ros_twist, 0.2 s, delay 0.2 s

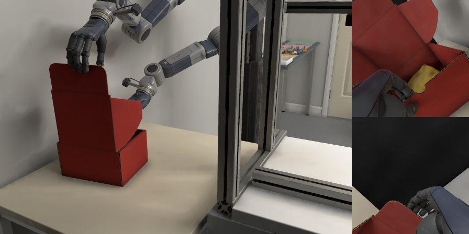R 750 -127 353, 23 4 -97, 96 17 23, 54, tips 15 12 124, 21 81 125, 4 81 125, -12 83 122, -27 84 109. L 586 -159 101, 34 3 -94, -94 -5 -34, 0, tips 16 -43 123, 21 -55 125, 5 -55 124, -13 -53 122, -28 -59 109. Base. Camera 1452 559 549, -81 -49 -34, -51 86 -3

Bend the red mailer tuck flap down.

right_twist: {linear: {x: -0.070, y: -0.009, z: -0.007}, angular: {x: 0.00, y: 0.00, z: -0.02}}
right_gripper: {position: 0.055}
right_thumb: {thumb_x: 0.000, thumb_y: 0.000, thumb_z: 0.000}
right_index: {index_x: 0.000, index_y: 0.000, index_z: 0.000}
right_middle: {middle_x: 0.000, middle_y: 0.000, middle_z: 0.000}
right_ring: {ring_x: 0.000, ring_y: 0.000, ring_z: 0.000}
right_little: {little_x: 0.000, little_y: 0.000, little_z: 0.000}
left_twist: {linear: {x: 0.000, y: 0.000, z: 0.000}, angular: {x: 0.00, y: 0.00, z: 0.00}}
left_gripper: {position: 0.000}
left_thumb: {thumb_x: 0.000, thumb_y: 0.000, thumb_z: 0.000}
left_index: {index_x: 0.000, index_y: 0.000, index_z: 0.000}
left_middle: {middle_x: 0.000, middle_y: 0.000, middle_z: 0.000}
left_ring: {ring_x: 0.000, ring_y: 0.000, ring_z: 0.000}
left_little: {little_x: 0.000, little_y: 0.000, little_z: 0.000}
cmd_vel: {linear: {x: 0.000, y: 0.000}, angular: {z: 0.00}}
